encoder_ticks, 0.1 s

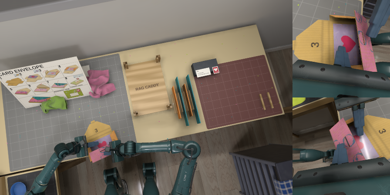R joints 85 30 -93 114 -83 42 -14, 359 77 851, -7 72 -69, 100 7 -4, 0. L joints 42 53 -42 112 -84 73 -44, 421 135 819, 3 -69 -73, -100 -4 -1, 0. Torso joints 263. Base. Camera 440 -163 2092, 16 -2 -99, -15 -99 0
3018,2393,988,3349,1101,2523,1883,0,2524,2651,1568,3321,1096,2875,1543,0,263,0,0,2048

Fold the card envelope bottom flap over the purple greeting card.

3015,2436,979,3351,1140,2536,1840,30,2512,2652,1556,3320,1079,2872,1541,1,262,0,0,2048
